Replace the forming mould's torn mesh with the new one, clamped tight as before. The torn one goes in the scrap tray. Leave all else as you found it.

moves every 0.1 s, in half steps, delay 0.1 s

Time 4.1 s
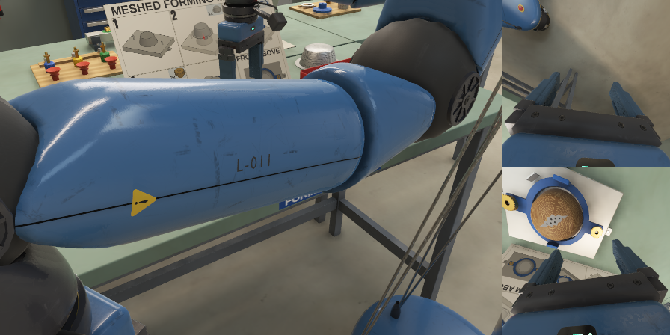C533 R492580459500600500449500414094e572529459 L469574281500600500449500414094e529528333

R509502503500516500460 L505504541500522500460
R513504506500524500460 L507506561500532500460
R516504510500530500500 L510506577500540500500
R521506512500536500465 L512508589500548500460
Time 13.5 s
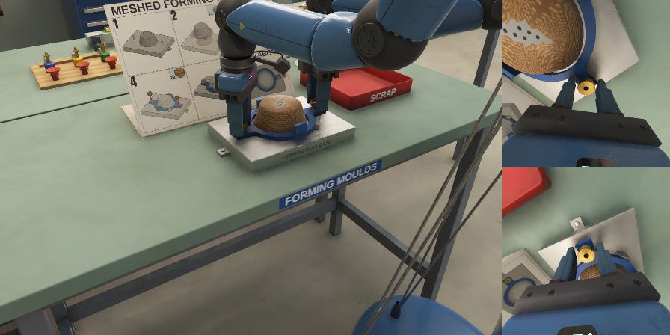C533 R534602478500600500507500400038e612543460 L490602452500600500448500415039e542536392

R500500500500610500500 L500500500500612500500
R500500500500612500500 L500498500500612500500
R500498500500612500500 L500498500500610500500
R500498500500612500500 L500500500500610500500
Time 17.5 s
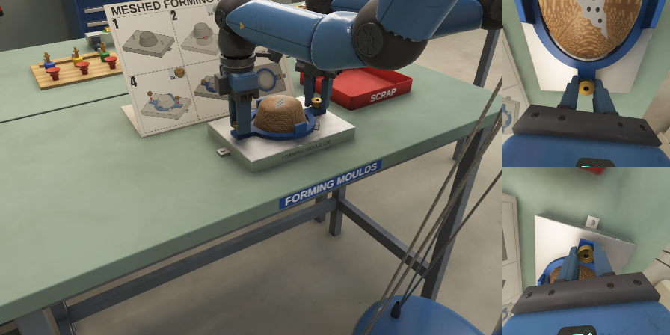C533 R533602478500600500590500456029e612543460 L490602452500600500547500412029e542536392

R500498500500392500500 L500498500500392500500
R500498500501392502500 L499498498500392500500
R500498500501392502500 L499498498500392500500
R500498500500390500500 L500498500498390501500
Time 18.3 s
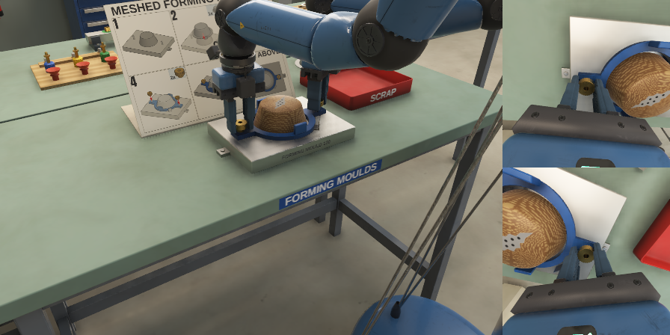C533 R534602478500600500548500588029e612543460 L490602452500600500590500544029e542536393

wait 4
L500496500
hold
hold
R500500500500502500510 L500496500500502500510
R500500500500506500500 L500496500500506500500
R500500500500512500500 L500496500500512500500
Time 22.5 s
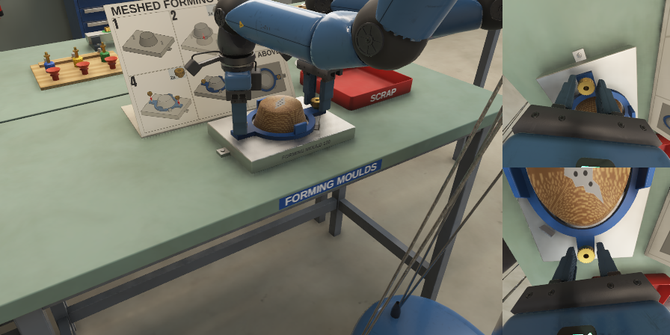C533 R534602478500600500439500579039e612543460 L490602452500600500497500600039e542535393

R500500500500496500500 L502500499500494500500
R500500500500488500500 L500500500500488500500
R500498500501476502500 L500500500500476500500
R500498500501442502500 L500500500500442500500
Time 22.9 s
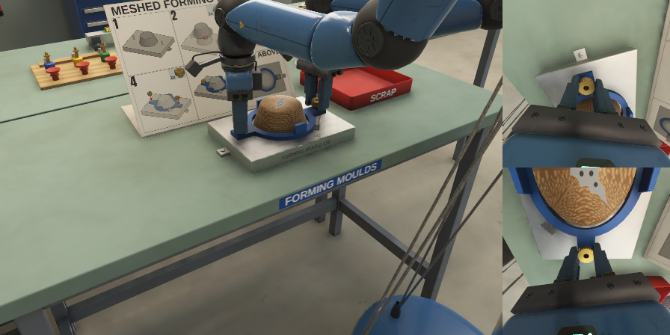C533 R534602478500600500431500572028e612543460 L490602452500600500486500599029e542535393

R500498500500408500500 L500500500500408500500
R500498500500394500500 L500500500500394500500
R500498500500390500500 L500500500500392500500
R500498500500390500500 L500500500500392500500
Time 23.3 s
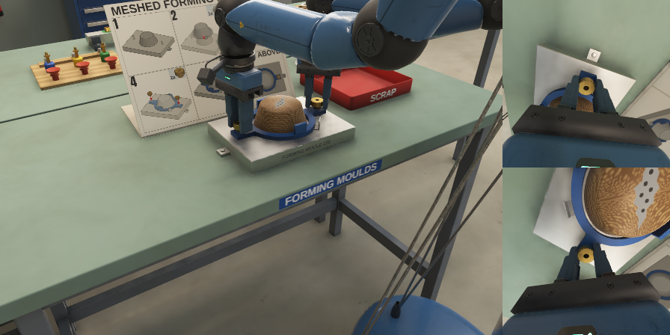C533 R534602478500600500401500515028e612543460 L490602452500600500428500570029e542536392

R500498500500392500500 L500500500500390500500
R500498500500392500500 L500500500500390500500
R500498500500392500500 L500500500500392500500
R500498500500392500500 L500500500500392500500
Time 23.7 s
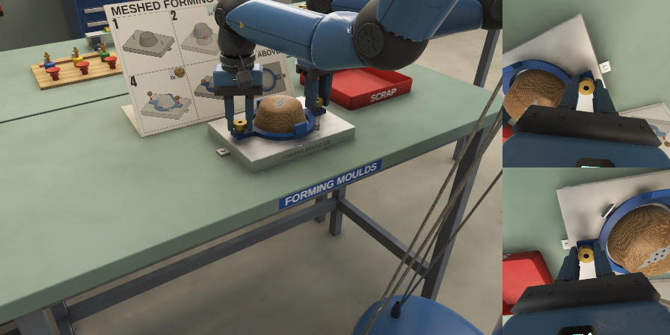C533 R533602478500600500423500436028e612543460 L490602452500600500400500493029e542536392

R500498500500390500500 L500500500500392500500
R500498500500392500500 L500500500500392500500
R500498500500392500500 L500500500500390500500
R500498500500392500500 L500500500500390500500
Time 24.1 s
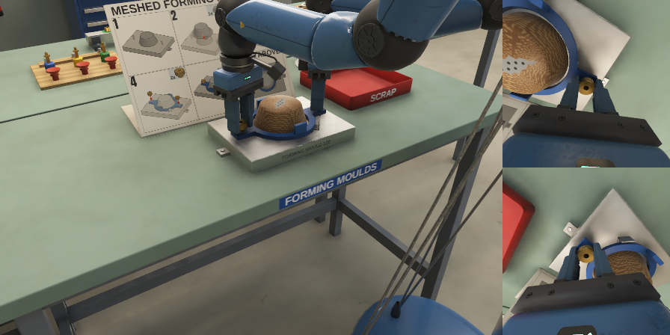C533 R533602478500600500507500400028e612543460 L490602452500600500448500415029e542536392

R500498500500392500500 L500500500500392500500
R500498500501390502500 L500500500500392500500
R501498502501390502500 L500500500500392500500
R501498502500392500500 L500500500500392500500
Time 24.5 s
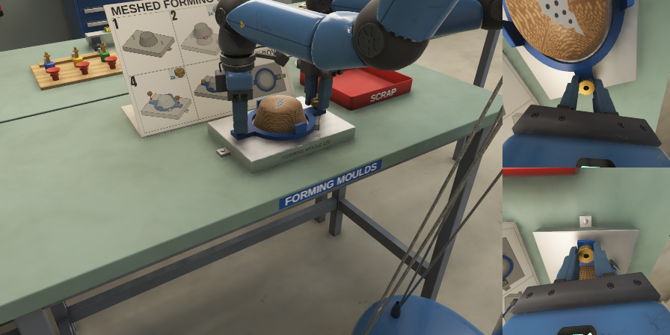C533 R533602478500600500572500431028e612543460 L490602452500600500518500402029e542536392

R501498502502392499500 L500500500500392500500
R500498500503392501500 L500500500500390500500
R500498500500392500500 L500500500500390500500
R500498500500392500500 L500500500500392500500
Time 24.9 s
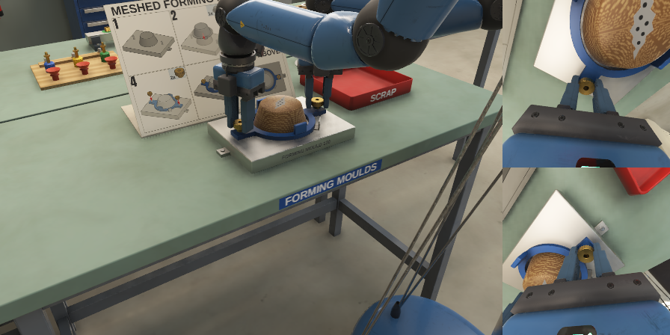C533 R534602478500600500598500517028e612543460 L490602452500600500590500457029e542536392

R500498500501390502500 L500500500500392500500
R500498500500390500500 L500500500500392500500
R500498500500398500500 L500500500500398500500
R500498500500438500500 L500500500500438500500
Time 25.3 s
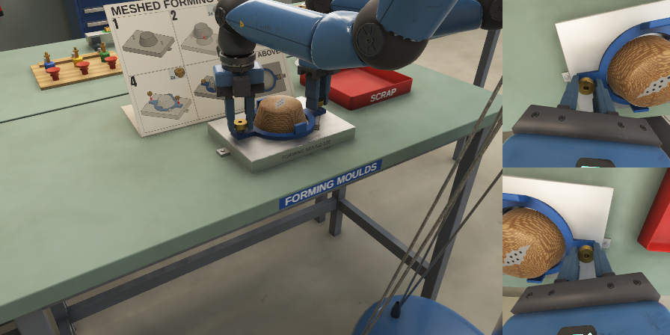C533 R533602478500600500561500579028e612543460 L490602452500600500596500528029e542536393

L500500500500480500500
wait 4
L500502500
hold
hold
R500498500500502500511 L500502500500502500510
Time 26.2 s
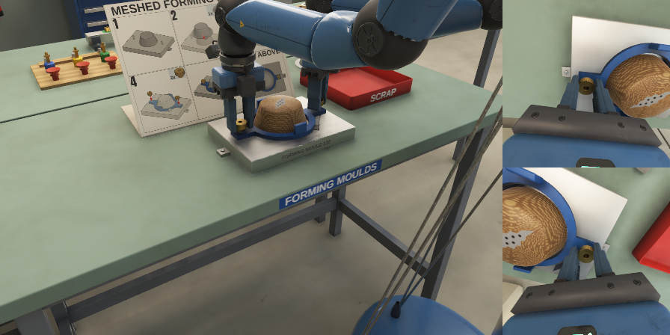C533 R533602478500600500547500588028e611542460 L490602452500600500589500545029e542535393

R500498500500506500500 L500502500500506500500
R500498500500512500500 L500502500500512500500
R500498500500524500500 L500502500500524500500
R500498500500558500500 L500500500500558500500
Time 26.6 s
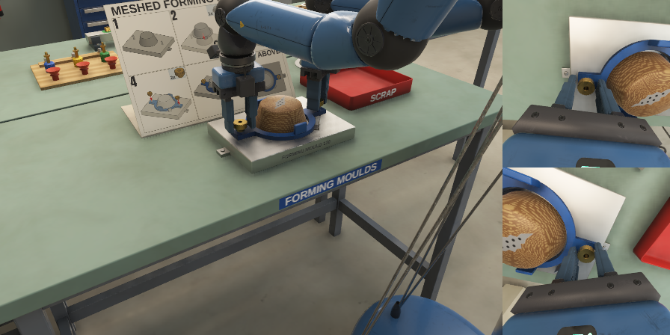C533 R533602478500600500553500585039e612543460 L490602452500600500592500538039e542535393

R502498499500592500500 L500498500500592500500
R502500499500604500500 L502500499500606500500
R500500500500608500500 L502500499500608500500
R500500500500610500500 L500500500500608500500
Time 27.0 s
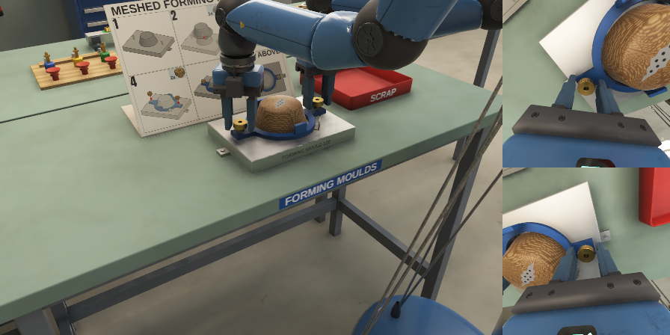C533 R533602478500600500598500521039e612543460 L490602452500600500592500460039e542536392

R500500500500608500500 L500498500500608500500
R500500500500608500500 L499498498500608500500
R500500500500608500500 L499500498499608498500
R502500499500608500500 L500500500499608498500
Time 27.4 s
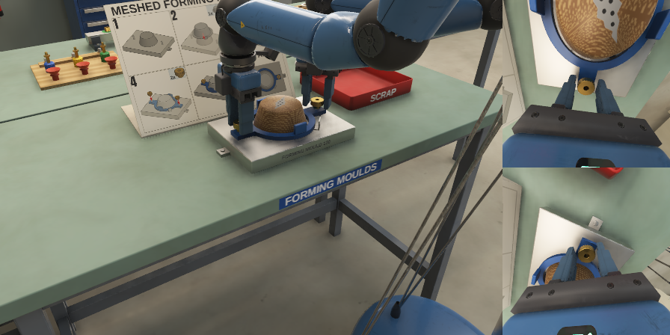C533 R533602478500600500581500441039e612543460 L490602452500600500532500405039e542536392

R502498499500608500500 L501498502500608500500
R500498500500608500500 L500500500500610500500
R500500500500608500500 L500500500500610500500
R500500500500608500500 L500500500500608500500
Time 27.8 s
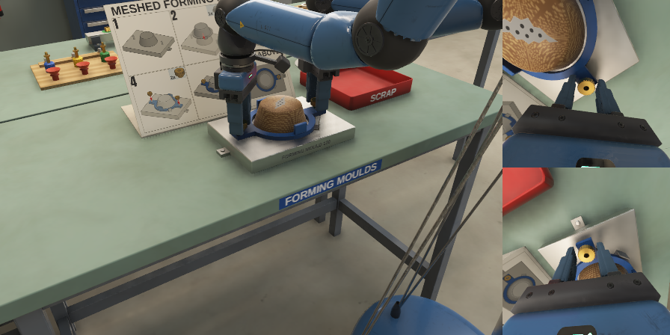C533 R533601478500600500521500402039e612543460 L490602452500600500460500409039e542535393

R500500500498608501500 L502500499500608500500
R500500500498610501500 L502500499500608500500
R502500499500610500500 L500498500500608500500
R500498500500608500500 L500498500500608500500
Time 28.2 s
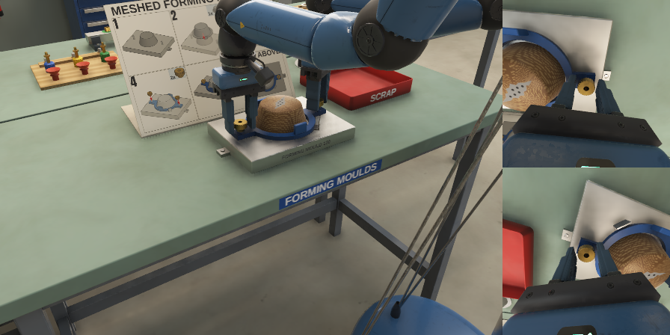C533 R534602478500600500433500426039e612543460 L490602452500600500402500479039e542536392

R500498500500608500500 L500498500500608500500
R500500500500608500500 L500500500500610500500
R500500500500608500500 L500500500500608500500
R500500500500608500500 L500500500500608500500
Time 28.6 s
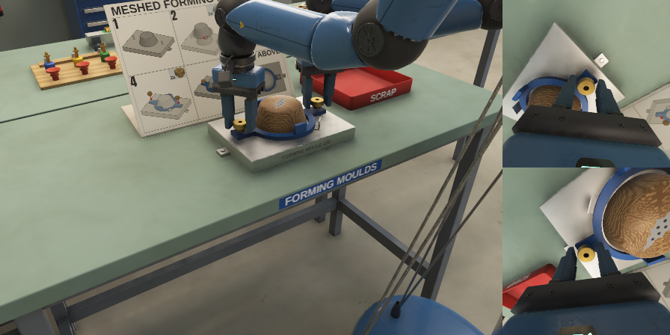C533 R533602478500600500400500501039e612543460 L490602452500600500419500559039e542536393

R500500500500608500500 L500500500500608500500
R500498500500608500500 L500500500500608500500
R500498500500600500500 L500498500500600500500
R500500500501562502500 L500498500500562500500
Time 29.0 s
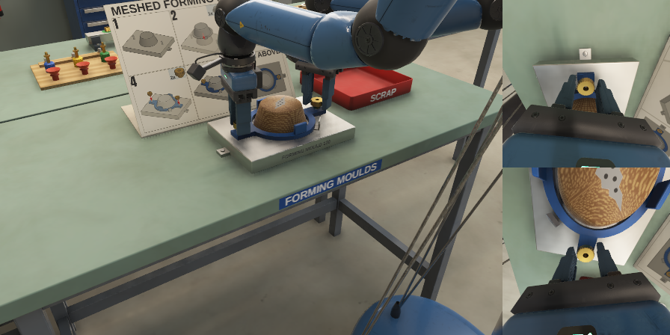C533 R533601478500600500426500567039e611542460 L490602452500600500478500598039e542535393

R502500499501522502500 L500500500500522500500
hold
hold
hold
hold
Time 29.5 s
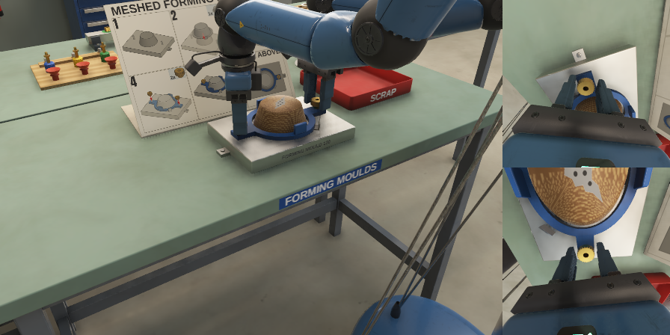C533 R534602478500600500439500579039e612543460 L490602452500600500497500600039e542535393

hold
R499502498
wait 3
R500498500500498500461 L502498499500498500461
R500498500500494500500 L502498499500494500500
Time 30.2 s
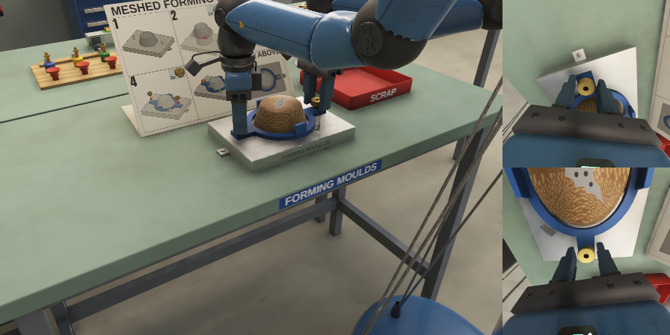C533 R533602478500600500439500579039e612543460 L490602452500600500497500600039e542535393

R500500500500488500500 L500500500500488500500
R500500500500476500500 L500500500500476500500
R500500500500442500500 L500500500500442500500
R500500500500408500500 L500500500500408500500
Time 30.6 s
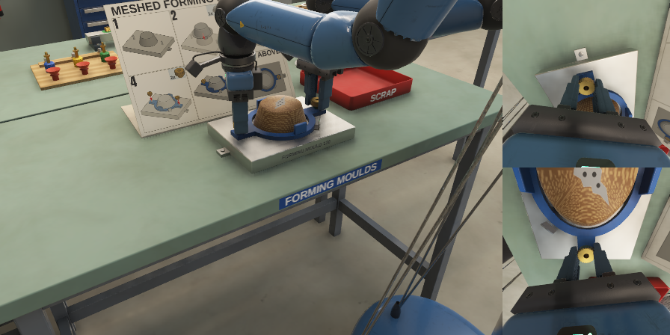C533 R533602478500600500427500568028e612543460 L490602452500600500480500598028e542535393

R501500502500394500500 L500500500500394500500
R501500502500392500500 L500500500500392500500
R501500502502392499500 L500500500500392500500
R501500502502392499500 L500500500500392500500
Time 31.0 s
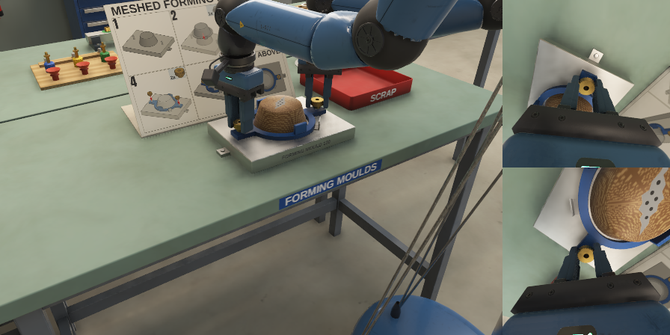C533 R533602478500600500400500494028e612543460 L490602452500600500415500553028e542535393

R500500500500392500500 L500500500500390500500
R500500500500392500500 L499500498500390500500
R500500500502390499500 L500500500500392500500
R501500502502390499500 L500500500500392500500
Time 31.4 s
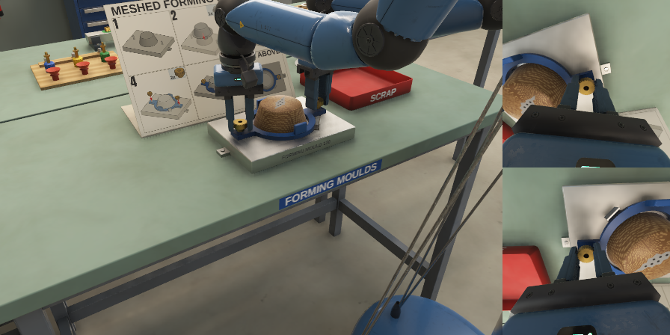C533 R534602478500600500430499429028e612543460 L490602452500600500402500482028e542536392

R501500502500392500500 L500500500500392500500
R500500500502392499500 L500500500500392500500
R500500500502392499500 L500500500500392500500
R500500500500392500500 L500500500500392500500
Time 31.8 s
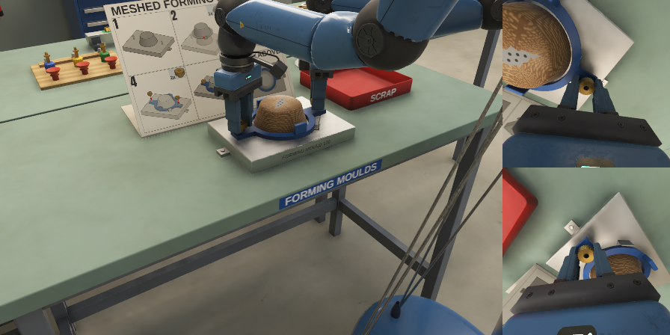C533 R534602478500600500517500402028e612543460 L490602452500600500457500410028e542536392

R500500500500392500500 L500500500500392500500
R500500500500392500500 L500500500500392500500
R500500500500392500500 L500500500500390500500
R500500500500390500500 L500500500500390500500
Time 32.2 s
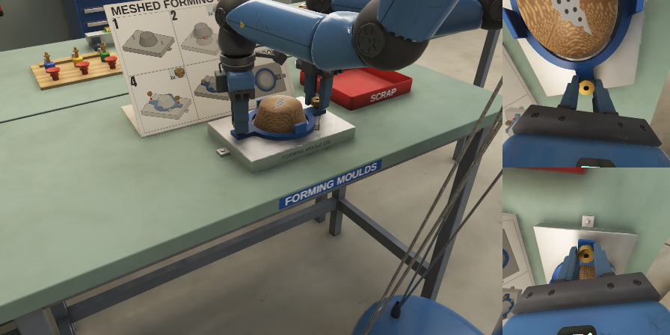C533 R534602478500600500585500447028e612543460 L490602452500600500538500407028e543536392

R500500500500390500500 L500500500500392500500
R500500500500392500500 L500500500500392500500
R500500500500392500500 L500500500500392500500
R500500500500392500500 L500500500500392500500
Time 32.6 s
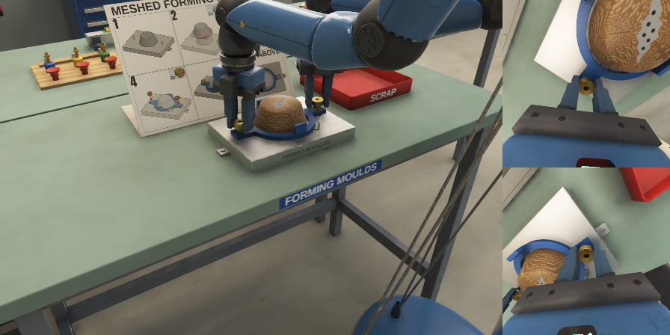C533 R534602478500600500596500528028e611543460 L490602452500600500594500466028e542536392

R500500500500390500500 L500500500500390500500
R500500500500398500500 L500500500500398500500
R500500500500438500500 L500500500500438500500
hold
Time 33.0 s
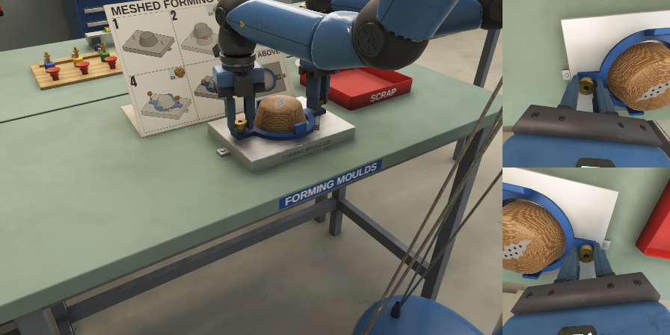C533 R533601478500600500550500587028e611543460 L490602452500600500591500541028e542536392

hold
R500500500500500500500 L500500500502500499500
hold
hold
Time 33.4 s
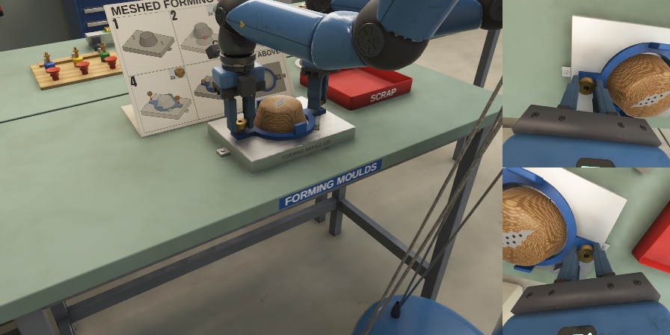C533 R533601478500600500547500588028e611543460 L490602452500600500590500544028e543536392

R500500500500502500510 L500500500500502500511
R500500500500506500500 L500500500500504500500
R500500500500512500500 L500500500500512500500
R500500500500524500500 L500500500500524500500
R500500500500556500500 L500500500500556500500
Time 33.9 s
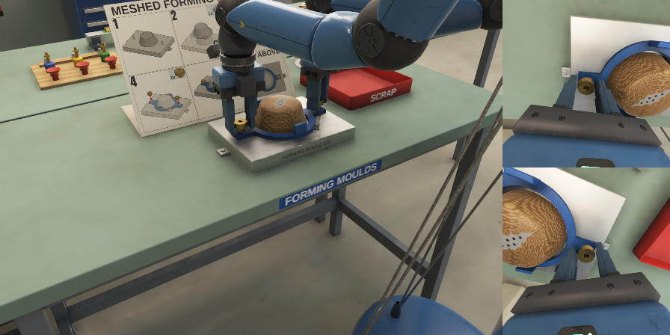C533 R533602478500600500553500585038e611543460 L490602452500600500593500538039e543536392

R500498500500588500500 L500498500500590500500
R500498500500602500500 L500498500500604500500
R500500500500606500500 L500500500500606500500
R500500500500606500500 L500500500500606500500
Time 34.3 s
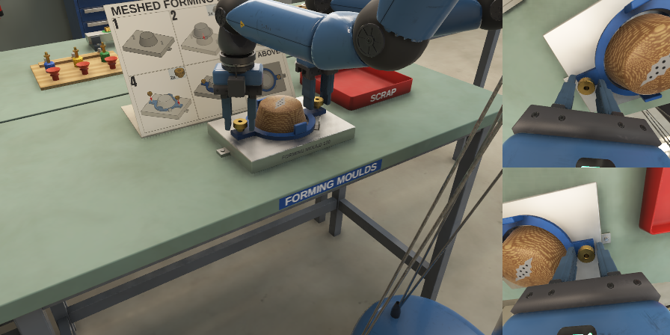C533 R533601478500600500590500543038e611543460 L490602452500600500598500482039e543536392

R500500500500606500500 L500500500500606500500
R500500500500606500500 L500500500500606500500
R500500500500606500500 L502500499500606500500
R502500499500606500500 L502498499500604500500
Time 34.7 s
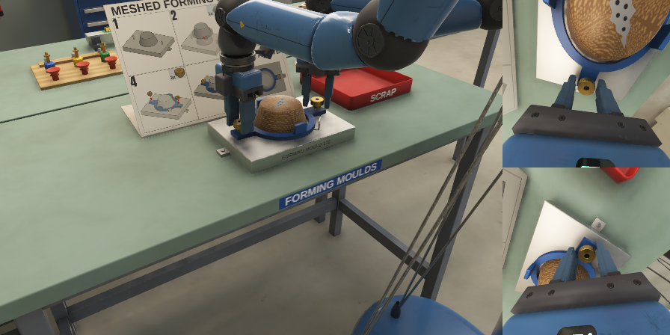C533 R533602478500600500589500454038e611543460 L490602452500600500545500410039e543536392

R502498499500606500500 L500498500500604500500
R500498500500606500500 L500500500500606500500
R500500500500606500500 L500500500500606500500
R500500500500606500500 L500500500498606501500
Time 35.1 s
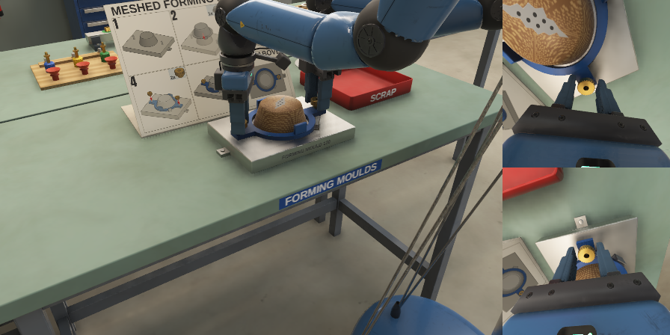C533 R533601478500600500536500407038e612543460 L490602452500600500475500403039e543536392

R500500500500598500500 L500500500498598501500
R500500500500560500500 L500500500500560500500
L500498500500520500500
R500500500500502500500
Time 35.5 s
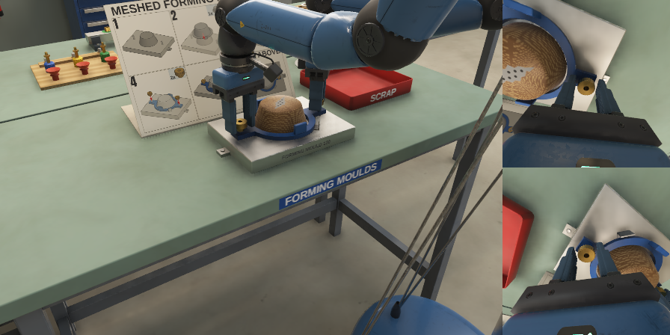C533 R533602478500600500470500405038e612543460 L490602452500600500420500440039e542536392

hold
R500498500500500500461 L500500500500500500461
R500498500500498500500 L500500500500498500500
R502500499500494500500 L500500500500494500500
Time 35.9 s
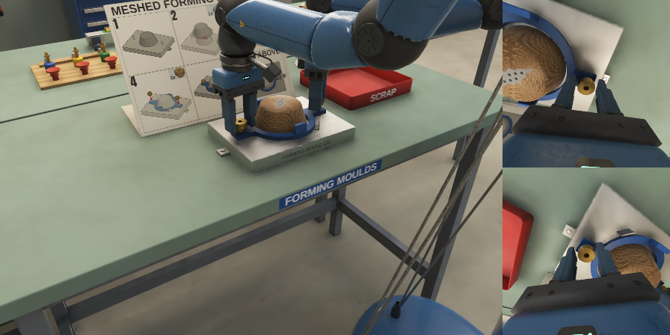C533 R533601478500600500470500405038e612543460 L490602452500600500420500440029e542536393

R501500497500488500500 L500500500500488500500
R499500498500476500500 L500500500500476500500
R500500500500442500500 L500500500500442500500
R500500500500410500500 L500500500500410500500
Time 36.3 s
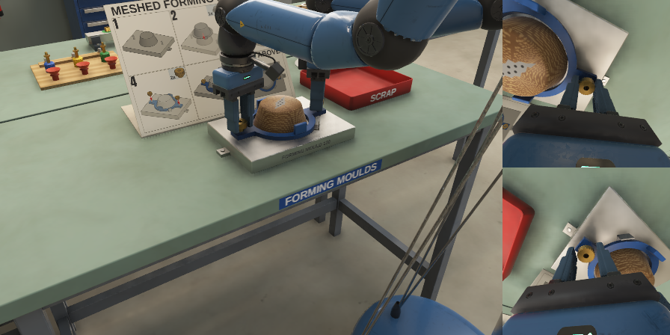C533 R533602478500600500495500400029e612543460 L490602452500600500437500422029e542535393

R500500500500398500500 L502500499500398500500
R500500500500396500500 L502500499500394500500
R500500500500394500500 L502500499500394500500
R500500500500394500500 L500500500500394500500
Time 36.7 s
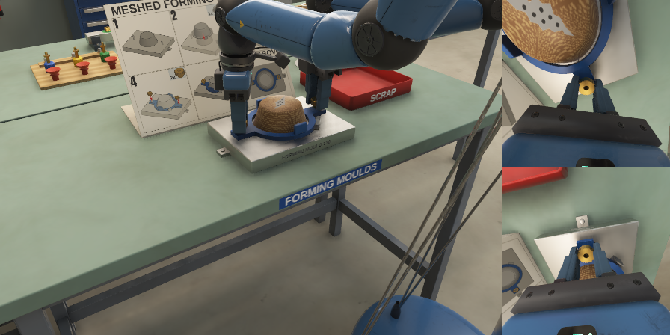C533 R533602478500600500568500427028e612543460 L490602452500600500513500401029e542536393

R500500500500394500500 L500500500500394500500
R500500500500394500500 L500500500500394500500
R500500500500394500500 L500500500500394500500
R500500500500394500500 L500500500500394500500
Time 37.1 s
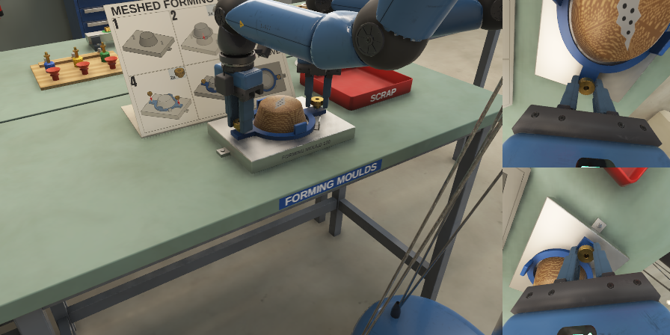C533 R533601478500600500599500489028e612543460 L490602452500600500575500433029e542535393

R500500500500394500500 L500500500500394500500
R500500500500394500500 L500500500500394500500
R500500500500394500500 L500500500500394500500
R500500500500402500500 L500500500500402500500
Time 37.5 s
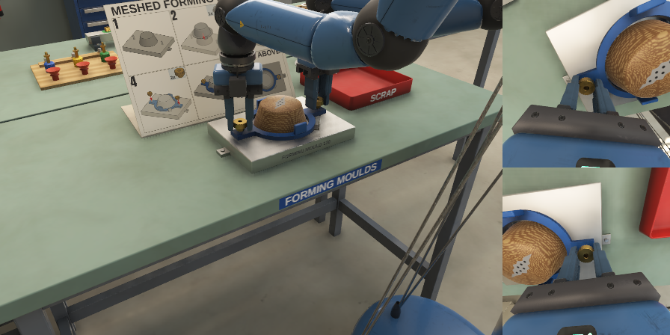C533 R534601478500600500576500565028e612543460 L490601452500600500600500509029e542536392

R500500500500440500500 L500500500500440500500
R500500500500480500500 L500500500500480500500
hold
hold
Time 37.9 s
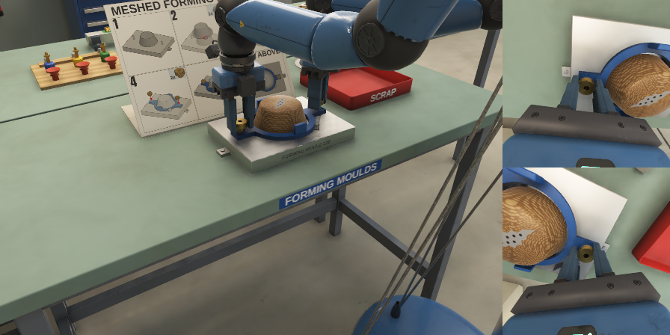C533 R534601478500600500547500588028e612543460 L490601452500600500589500545029e542536392

R498500501500502500511 L500500500500502500510
R498500501500506500500 L500500500500506500500
R498500501500512500500 L500500500500512500500
R500500500500524500500 L500500500500524500500
R500500500500560500500 L500500500500560500500
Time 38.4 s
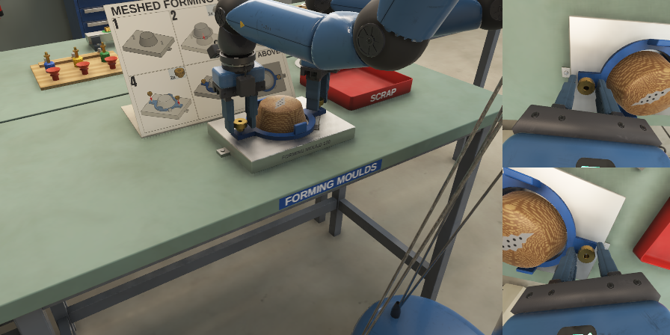C533 R533601478500600500553500585039e611543460 L490602452500600500592500538039e542536392

R500498500500594500500 L500500500500594500500
R500498500500608500500 L500498500500608500500
R502500499500612500500 L500498500500612500500
R502500499500612500500 L500500500500612500500
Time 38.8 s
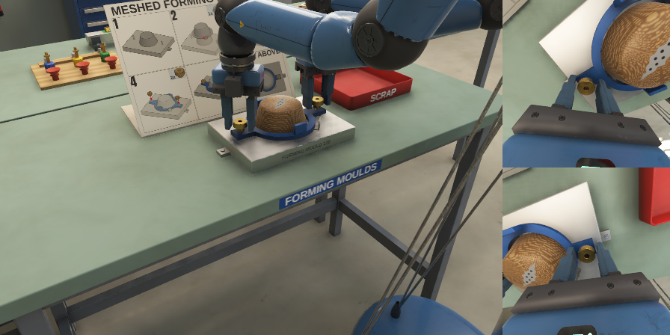C533 R533601478500600500598500519039e612543460 L490601452500600500591500458039e542536392

R500500500500612500500 L500500500500612500500
R500500500500612500500 L500500500500612500500
R500500500500612500500 L500500500500612500500
R500500500499612498500 L500500500500612500500
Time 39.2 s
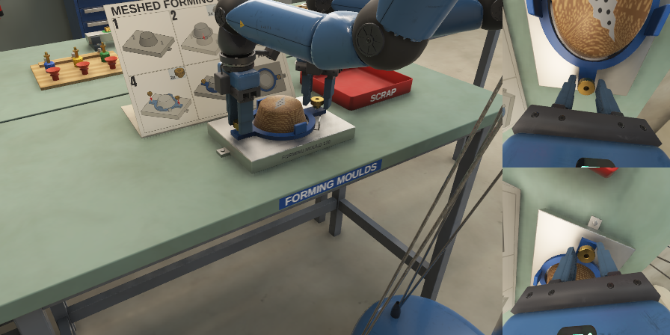C533 R533601478499600500578500437039e612543460 L490602452500600500527500404039e542536392

R500498500499612498500 L502498499500612500500
R500498500500612500500 L502498499500612500500
R500500500500610500500 L500500500500612500500
R502500499500612500500 L500500500500612500500
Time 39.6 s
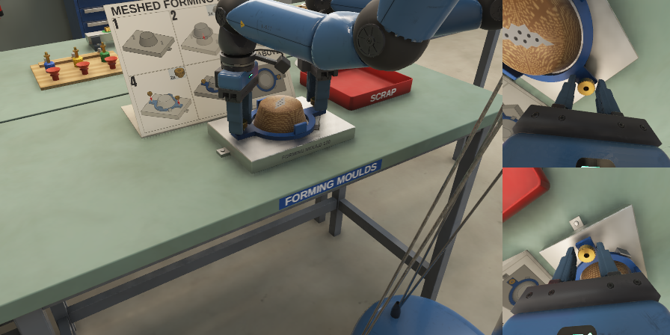C533 R533601478500600500514500401039e612543460 L490602452500600500453500412039e543536392

R500500500500612500500 L500500500500612500500
R500500500500612500500 L500500500500612500500
R500498500500604500500 L500498500500604500500
R500498500500564500500 L500498500500564500500
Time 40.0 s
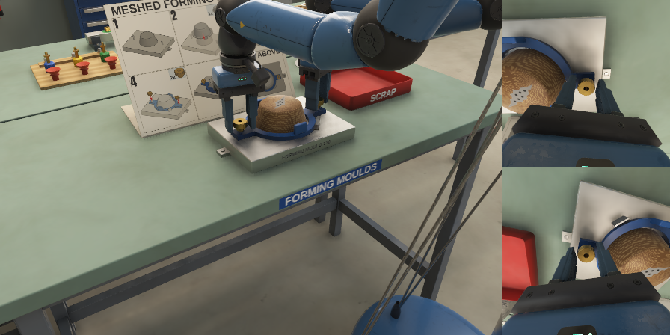C533 R533601478500600500427500431039e611543460 L490602452500600500401500487039e542536392

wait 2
R502500499500500500500
hold
R500500500500500500461 L500500500500500500461
R499500498500498500500 L500500500500498500500
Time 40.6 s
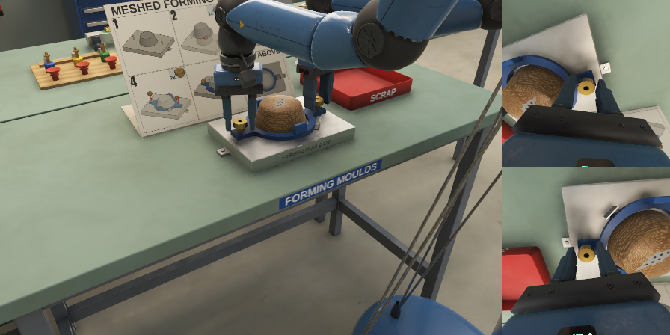C533 R534601478500600500421500438039e612543460 L490602452500600500400500496039e542536392

R499500498500494500500 L500500500500494500500
R500500500500488500500 L500498500500488500500
R500500500500476500500 L500498500500476500500
R500498500500440500500 L500498500500440500500
